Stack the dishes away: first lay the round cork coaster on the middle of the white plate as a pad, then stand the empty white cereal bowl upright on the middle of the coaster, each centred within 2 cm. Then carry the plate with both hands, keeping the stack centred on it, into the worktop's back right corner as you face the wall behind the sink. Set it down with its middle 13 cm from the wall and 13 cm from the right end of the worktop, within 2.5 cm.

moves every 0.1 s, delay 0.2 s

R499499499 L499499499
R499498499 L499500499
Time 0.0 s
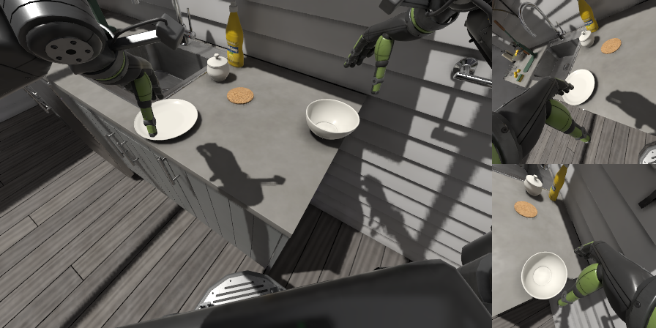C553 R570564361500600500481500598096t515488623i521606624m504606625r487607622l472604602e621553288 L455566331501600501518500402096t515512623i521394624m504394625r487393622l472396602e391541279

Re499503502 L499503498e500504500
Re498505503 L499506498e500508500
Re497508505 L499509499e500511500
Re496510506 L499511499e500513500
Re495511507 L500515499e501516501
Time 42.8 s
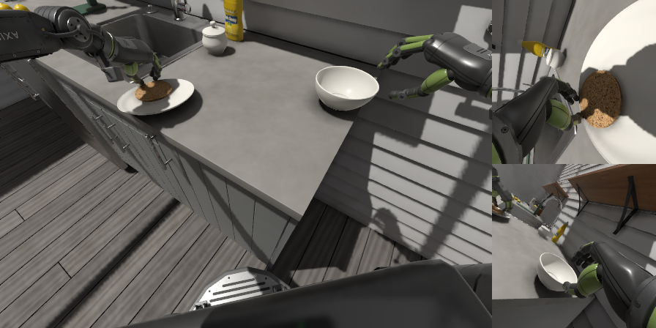C553 R575556342468577556461436566046t515517624i521577625m504578625r488578622l473580609e634553235 L430579385477590537427510432025t514472624i523432625m507432625r490459561l478460555e401521282

L499496500
L499496500t501501500r500500501
L499496500t500501500i501499500l501500501
L498496500t500508501i501493501m500493501r500500501
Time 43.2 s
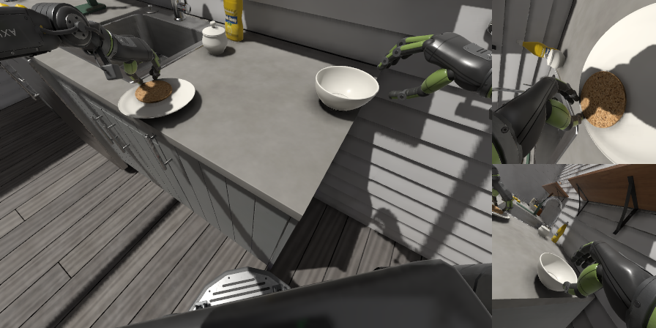C553 R575556343468576556461436566046t515517624i521577625m504578625r488578622l473580609e634553235 L430577385478590537427510432027t515474624i523432625m507431625r490459563l478461557e401521282

L498495500t500519501i501481501m500482501r500500502l500500502
L499493499t500526500i500475500m500475500
L500492499t500521499i500480499l500500501
L501495497500501501500
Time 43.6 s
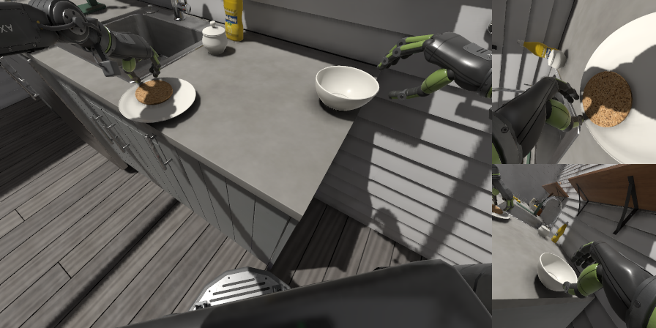C553 R575556342468577556461436566046t515517624i521577625m504578625r488578622l473580609e634553235 L430576384477590537427509432050t515485625i524420627m507420626r490459565l479461559e402520281

L501497495
L501499494499502501500
L501499494499502501500
L502499494499502501500
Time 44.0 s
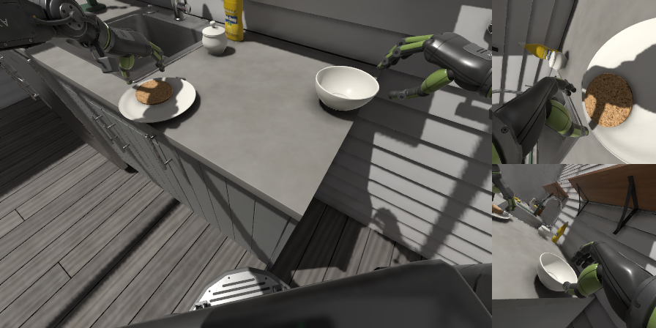C553 R575556342468577556461436566046t515517624i521577625m504578625r488578622l473580609e634553235 L430574383477590537426508433081t515501624i524405626m507405625r490459566l479461559e401519280

L502498494499502501500
L502498495499502501500
L501499495500502501500
L501499495
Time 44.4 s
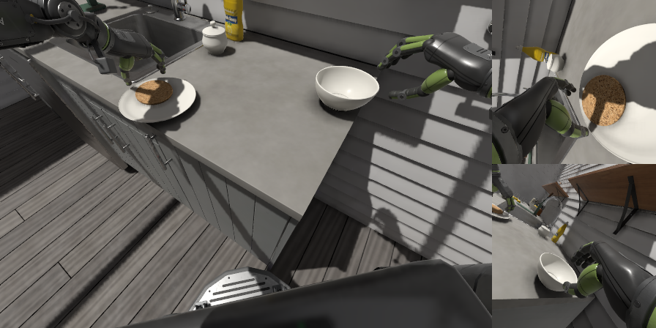C553 R575556342468577556461436566046t515517624i521577625m504578625r488578622l473580609e634553235 L432574381476590536424506435082t515502624i524405626m507405625r490459566l479461559e401518280

L500499496500501500500
hold
hold
hold
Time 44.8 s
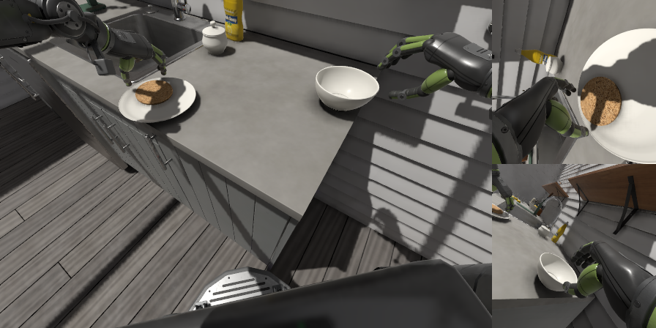C553 R575556342468577556461436566046t515517624i521577625m504578625r488578622l473580609e634553235 L432574380476590536422505437082t515502624i524405626m507405625r490459566l479461559e401518279

L501501498499501500500
L502503497
L502504497500502500500m500499500
L502505497
L502505496
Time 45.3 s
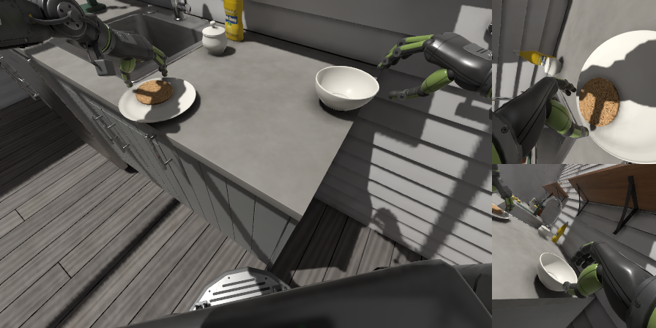C553 R575556342468577556461436566046t515517624i521577625m504578625r488578622l473580609e634553235 L433575379477590536422504438082t515502624i524405626m507405625r490459566l479461559e400518279

L502503495
L502502494
L502501493
L503501493
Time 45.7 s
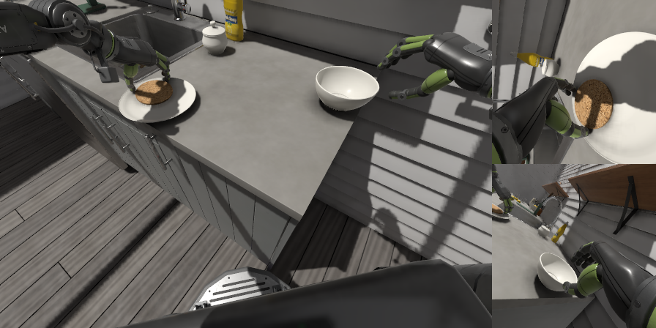C553 R575556342468577556461436566046t515517624i521577625m504578625r488578622l473580609e634553235 L434577378477590536421505439082t515502624i524405626m507405625r490459566l479461559e400518278

L503502493
L503502493
L503501493
L503501492
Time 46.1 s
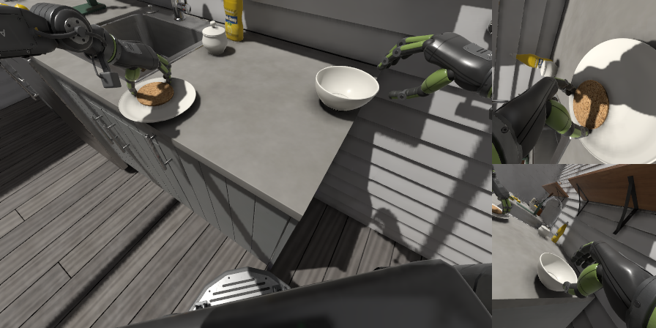C553 R575556342468577556461436566046t515517624i521577625m504578625r488578622l473580609e634553235 L436578375477590536421505439082t515502624i524405626m507405625r490459566l479461559e400516277

L504500492
L503499493
L503500493
L503500494
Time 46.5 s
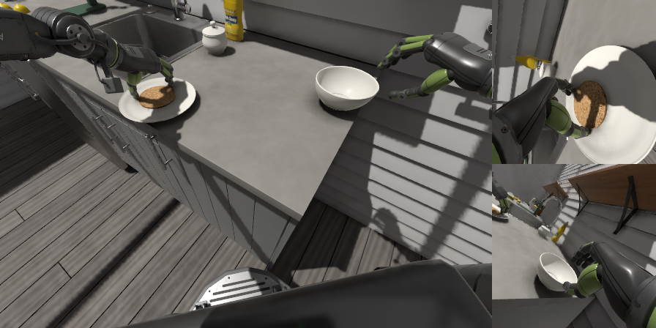C553 R575556342468577556461436566046t515517624i521577625m504578625r488578622l473580609e634553235 L438579372477590536421505439082t515502624i524405626m507405625r490459566l479461559e400513276

L503500494
L502500495
L501499496
L500499497
